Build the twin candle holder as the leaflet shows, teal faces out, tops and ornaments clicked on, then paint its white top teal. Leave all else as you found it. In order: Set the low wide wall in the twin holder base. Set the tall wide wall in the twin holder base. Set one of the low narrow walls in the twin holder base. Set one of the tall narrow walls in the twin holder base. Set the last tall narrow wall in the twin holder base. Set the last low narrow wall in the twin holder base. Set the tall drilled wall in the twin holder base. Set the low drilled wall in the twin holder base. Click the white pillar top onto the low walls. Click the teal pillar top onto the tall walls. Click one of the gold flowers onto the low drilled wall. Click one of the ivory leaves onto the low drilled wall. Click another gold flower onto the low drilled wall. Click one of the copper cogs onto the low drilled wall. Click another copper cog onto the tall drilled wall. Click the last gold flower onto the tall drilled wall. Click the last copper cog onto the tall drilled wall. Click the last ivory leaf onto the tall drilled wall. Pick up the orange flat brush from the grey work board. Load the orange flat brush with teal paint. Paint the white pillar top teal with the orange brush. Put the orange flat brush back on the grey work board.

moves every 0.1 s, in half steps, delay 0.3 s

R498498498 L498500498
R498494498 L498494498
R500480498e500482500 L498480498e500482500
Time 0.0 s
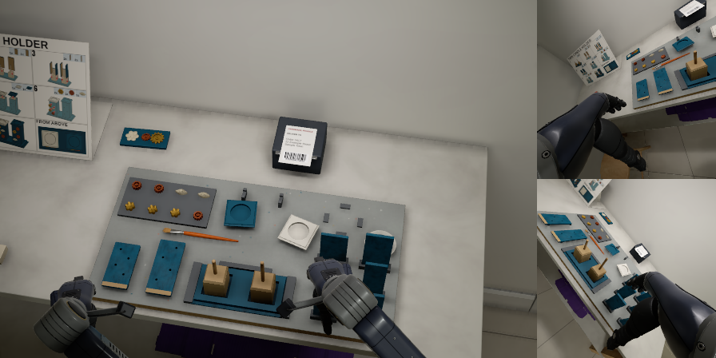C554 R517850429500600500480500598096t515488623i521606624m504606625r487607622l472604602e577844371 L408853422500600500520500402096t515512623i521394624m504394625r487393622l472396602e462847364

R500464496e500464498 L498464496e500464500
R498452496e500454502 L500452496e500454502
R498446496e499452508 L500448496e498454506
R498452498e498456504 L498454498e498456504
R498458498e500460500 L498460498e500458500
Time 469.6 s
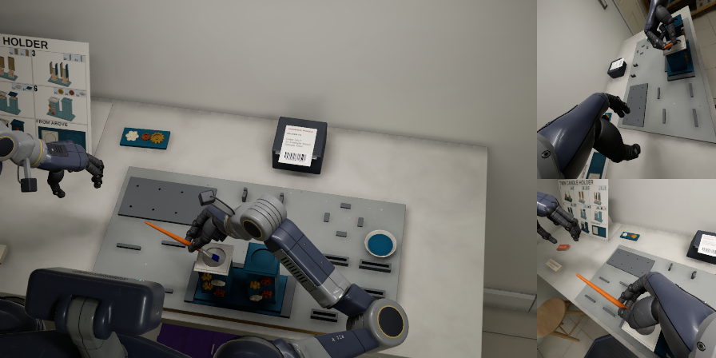C554 R453861468438574472491529595003t516537624i524555626m506554624r490542557l480538553e543855418 L391851497500600501409500458060t514491624i524416625m506416625r490460566l479461560e327849445

R497500474
R495500474
R494500479
R495500485e504496497
R498500500
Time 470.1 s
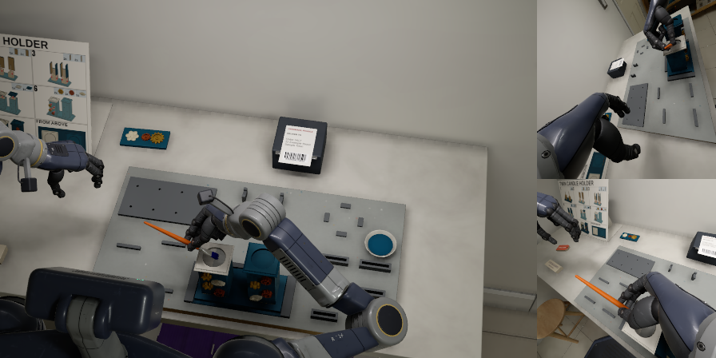C554 R453861467439574472491528595003t516537624i524555626m506555625r490542557l480538553e543855418 L391852497500600501409500458060t514491624i524416625m506416625r490460566l479461560e327849445

R503498514
R504498522
R504498522
R501500518
R500500512
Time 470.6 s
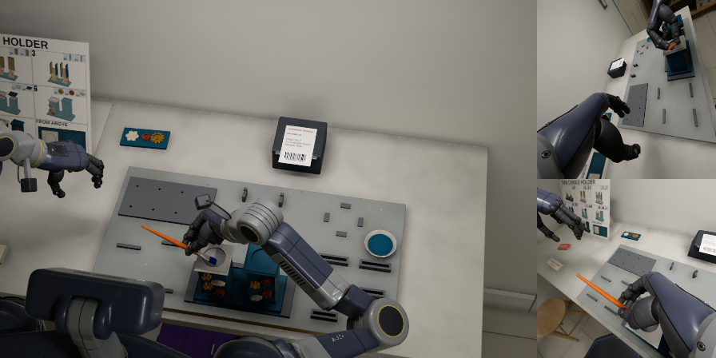C554 R452861466439574472491529595003t516537624i524555626m506554624r490542557l480538553e543855418 L391851497500600501409500458060t514491624i524416625m506416625r490460566l479461560e327849445

R497500496
R497498482
R497498474
R497498474
R494500477
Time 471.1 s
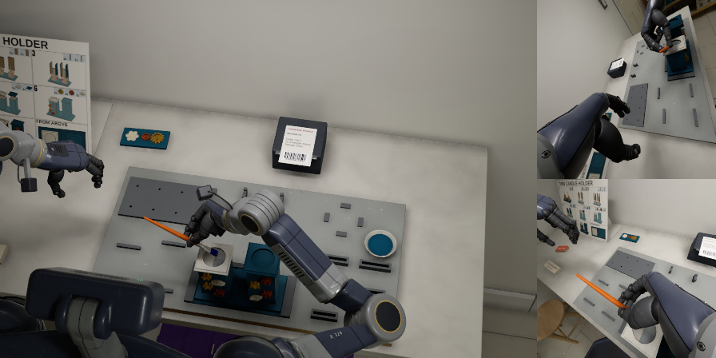C554 R452861470439574472491529595003t516537624i524555626m506554624r490542557l480538553e542855419 L391852497500600501409500458060t514491624i524416625m506416625r490460566l479461560e327849445

R493500483
R491500498
R492500510
R495500517e496490511
R502498520
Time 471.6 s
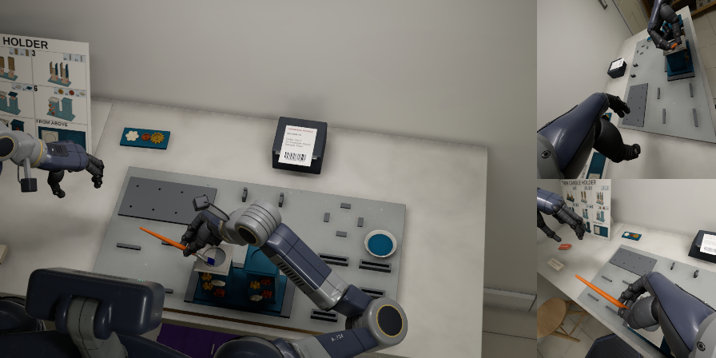C554 R451861465439574472491528595003t516537624i524555626m506554625r490542557l480538553e543855418 L391851497500600501409500458060t514491624i524416625m506416625r490460566l479461560e327849445

R503498518
R502498512
R500500498
R497500482
R495500474
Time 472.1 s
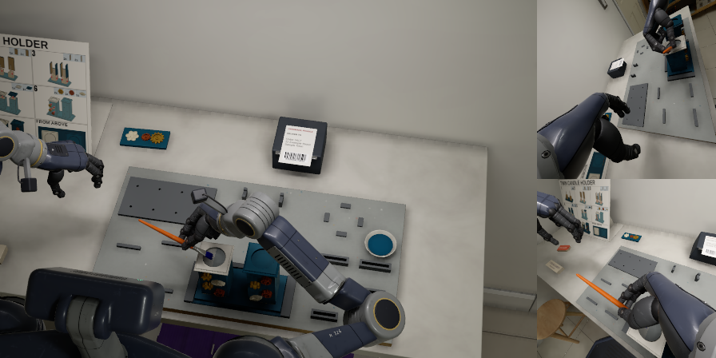C554 R450861469439574472491529595003t516537624i524555626m506554624r490542557l480538553e542854420 L391852497500600501409500458060t514491624i524416625m506416625r490460566l479461560e327849445

R496498478
R499498496
R503500514
R502500520
R501498516
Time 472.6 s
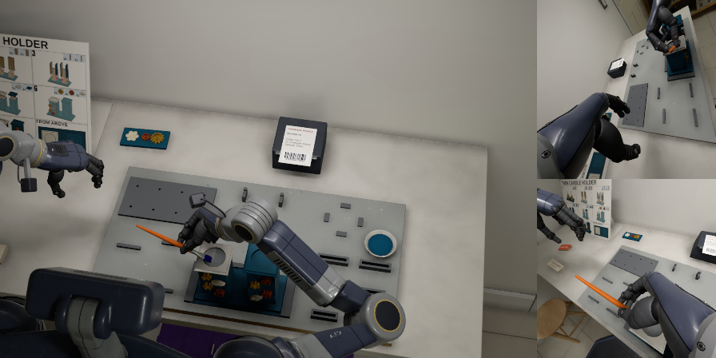C554 R449861466439574472491528595003t516537624i524555626m506554624r490542557l480538553e542854420 L391851497500600501409500458060t514491624i524416625m506416625r490460566l479461560e327849445

R500498500
R497500484
R496500480
R497500486
R500500502
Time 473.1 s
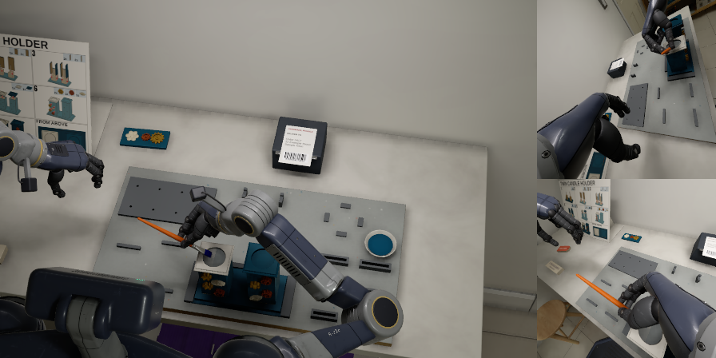C554 R449861470439574472491529595003t516537624i524555626m506554624r490542557l480538553e541854421 L391852497500600501409500458060t514491624i524416625m506416625r490460566l479461560e327849445

R502500512
R501498508
R497498496
R495494487e504492499
R497488482
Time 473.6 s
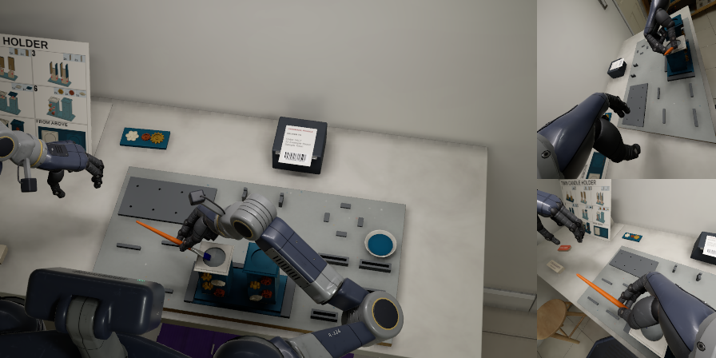C554 R449861469439574472491529595003t516537624i524555626m506554624r490542557l480538553e541855421 L391851497500600501409500458060t514491624i524416625m506416625r490460566l479461560e327849445

R500478488
R501470496
R500480498
hold
hold
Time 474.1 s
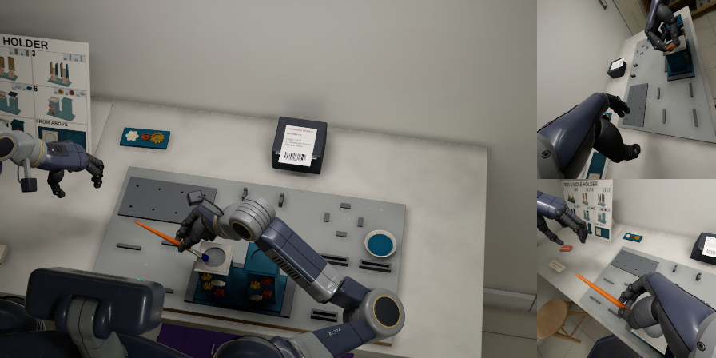C554 R448858466439574472491529595003t516537624i524555626m506554625r490542557l480538553e542852421 L391851497500600501409500458060t514491624i524416625m506416625r490460566l479461560e327849445

R502498498
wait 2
R518504488500500502500
R531508482503500504500
R526512485503498504500
R511514492
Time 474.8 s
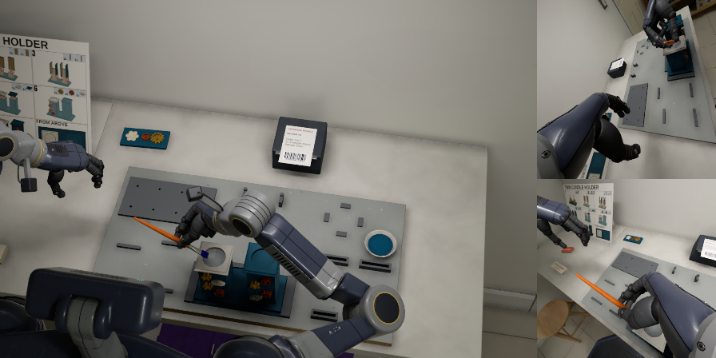C554 R448856467439574472491529595003t516537624i524555626m506554625r490542557l480538553e542851422 L391852497500600501409500458060t514491624i524416625m506416625r490460566l479461560e327849445

R501516496
R498516498
R499510506
R503504516
R506502519
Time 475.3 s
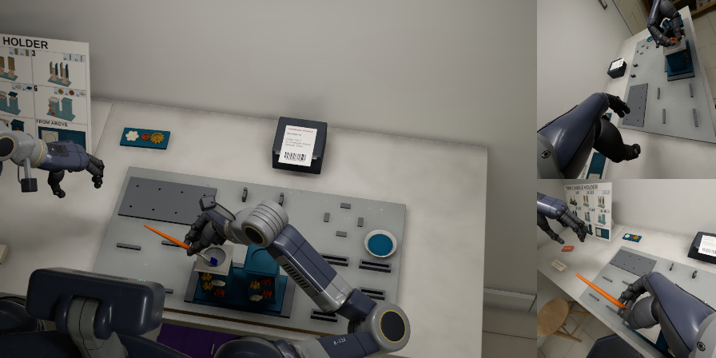C554 R453859464437573472490527596003t516537624i524555626m506554625r490542557l480538553e544856416 L391851497500600501409500458060t514491624i524416625m506416625r490460566l479461560e327849445

R506500521e499492506
R501498518
R498500513
R497500496
R496498480
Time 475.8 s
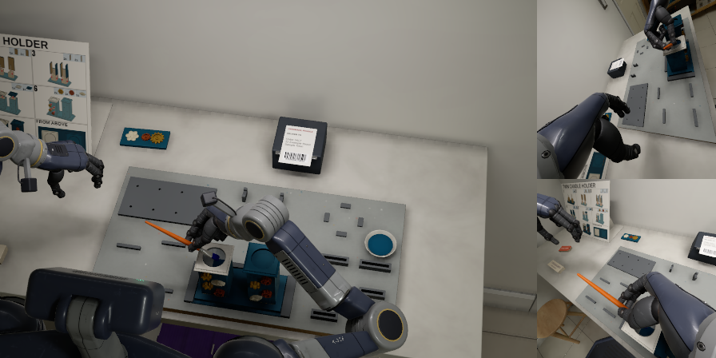C554 R453861468437573472490528596003t516537624i524556627m506554624r490542557l480538553e543856417 L391851497500600501409500458060t514491624i524416625m506416625r490460566l479461560e327849445

R495498474
R495500474
R496500480
R496500489
R499500504
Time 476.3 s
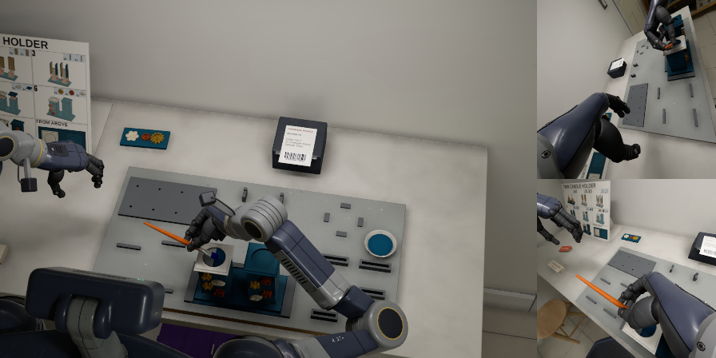C554 R452861467437573472490527596003t516537624i524555626m506554624r490542557l480538553e543856417 L391852497500600501409500458060t514491624i524416625m506416625r490460566l479461560e327849445

R501498516
R504498522
R504500522
R503500516
R500498508
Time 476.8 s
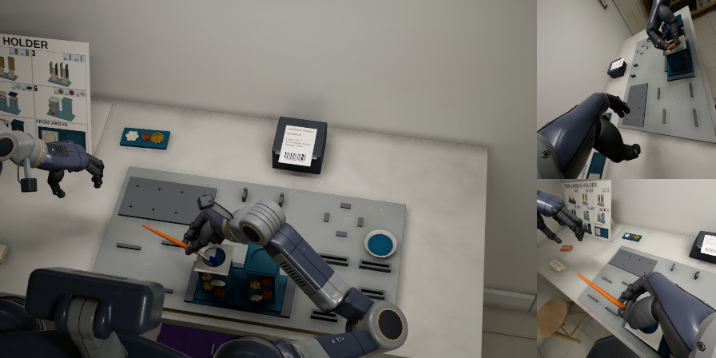C554 R452861467437573472490528596003t516537624i524555627m506554624r490542557l480538553e543857417 L391851497500600501409500458060t514491624i524416625m506416625r490460566l479461560e327849445

R497498494
R496500480e507498493
R497500474
R495498474
R494500479
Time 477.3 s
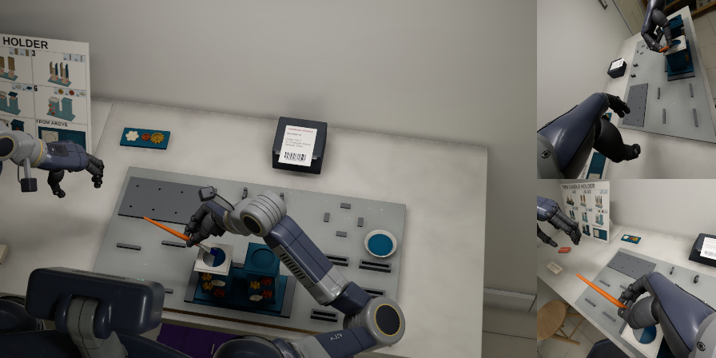C554 R452861470437573472490528596003t516537624i524555626m506554624r490542557l480538553e542856419 L391852497500600501409500458060t514491624i524416625m506416625r490460566l479461560e327849445

R493500485
R491500498
R492498510
R497498519
R502500522
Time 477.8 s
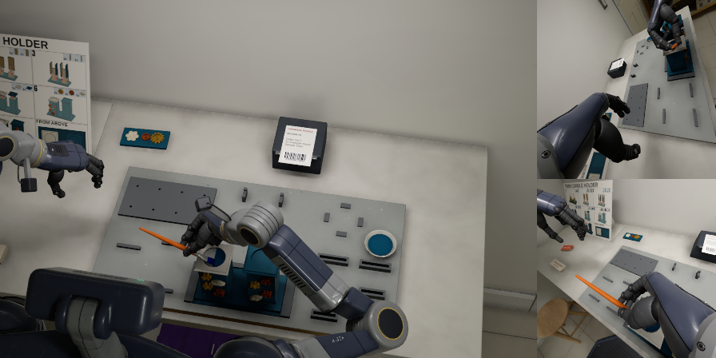C554 R451861465437573473490527596003t516537624i524555626m506554624r490542557l480538553e543856417 L391851497500600501409500458060t514491624i524416625m506416625r490460566l479461560e327849445

R503500518
R501498508
R499498494
R497500482
R496500476
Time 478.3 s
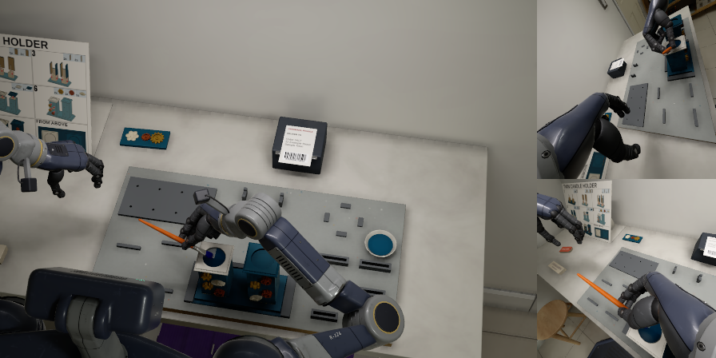C554 R450861469437573472490528596003t516537624i524556627m506554624r490542557l480538553e542856420 L391852497500600501409500458060t514491624i524416625m506416625r490460566l479461560e327849445

R494500481
R500500498
R502500512
R503498518
R501498516
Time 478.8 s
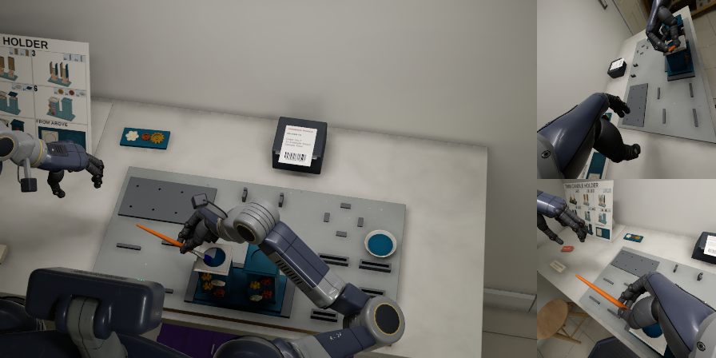C554 R449861466437573473490527596003t516537624i524555626m506554624r490542557l480538553e542856419 L391851497500600501409500458060t514491624i524416625m506416625r490460566l479461560e327849445

R498500498e502496500
R497500482
R496498480
R498498488
R501500504
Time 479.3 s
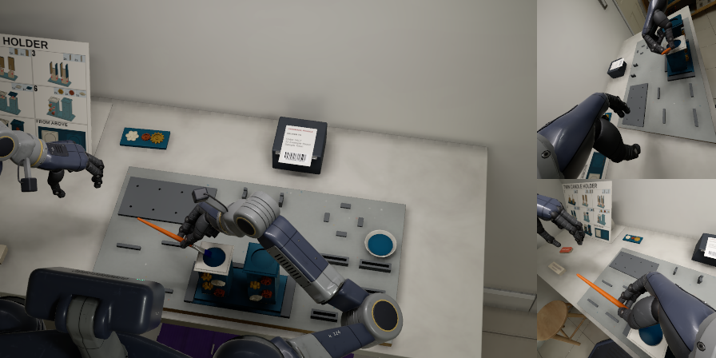C554 R449861469437573472490528596003t516537624i524555626m506554624r490542557l480538553e541855420 L391852497500600501409500458060t514491624i524416625m506416625r490460566l479461560e327849445

R503500514
R501500508
R499498494
R497494486
R497488482
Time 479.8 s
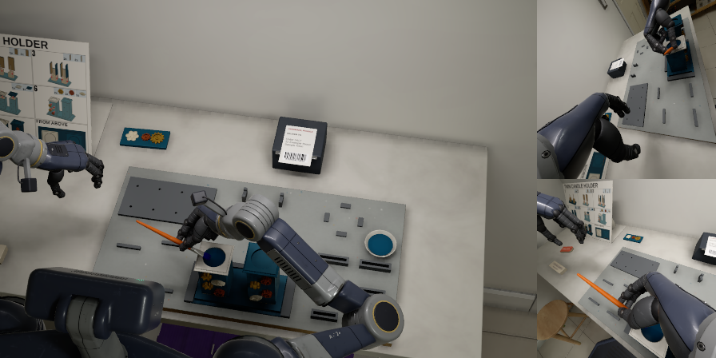C554 R449861469437573472490528596003t516537624i524556627m506554624r490542557l480538553e541855420 L391852497500600501409500458060t514491624i524416625m506416625r490460566l479461560e327849445

R498478488
R499472494
R500480498
hold
R502498498
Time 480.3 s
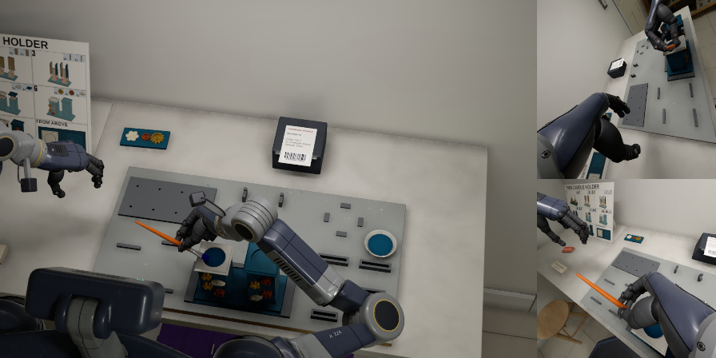C554 R448858467437573473490527596003t516537624i524555626m506554624r490542557l480538553e542854420 L391851497500600501409500458060t514491624i524416625m506416625r490460566l479461560e327849445

hold
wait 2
R509506504500500502500
R516512509503500504500
R511516506
R502516500
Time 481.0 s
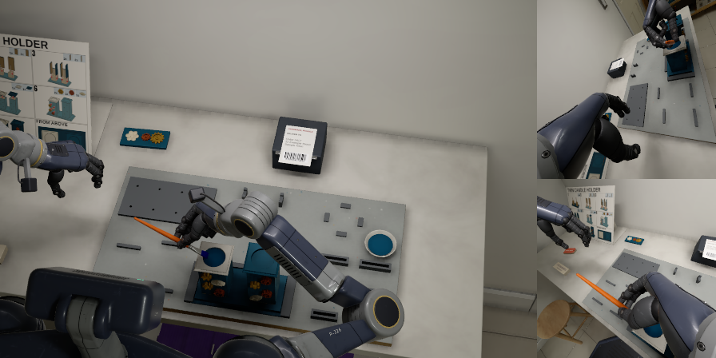C554 R448856466437573472490527596003t516537624i524555626m506554624r490542557l480538553e542853421 L391852497500600501409500458060t514491624i524416625m506416625r490460566l479461560e327849445

R498514500
R498512502e502502498
R500506508
R502502512
R500500500
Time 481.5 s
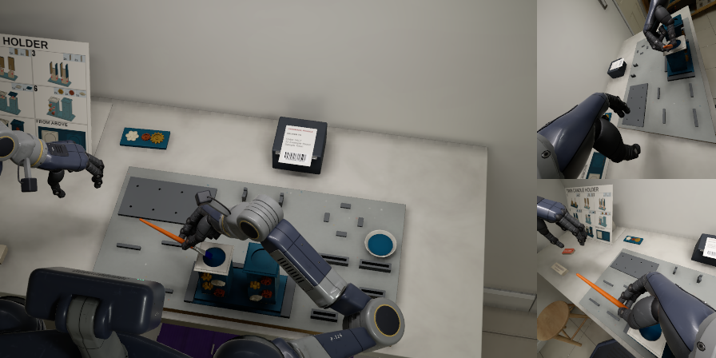C554 R450860468436572473489526596003t516537624i524555626m506554624r490542557l480538553e542857419 L391851497500600501409500458060t514491624i524416625m506416625r490460566l479461560e327849445

R497500486
R499498494
R499498506
R498500500
R496500489
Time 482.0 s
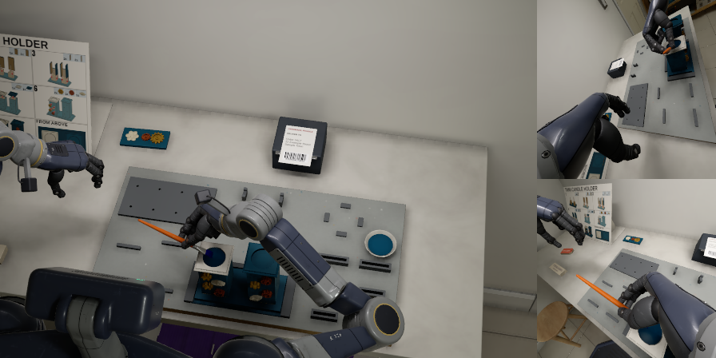C554 R450861469436572473490526596003t516537624i524555627m506554624r490542557l480538553e542857419 L391852497500600501409500458060t514491624i524416625m506416625r490460566l479461560e327849445

R497498493
R496498503
R498494498
R498486490
R498476490
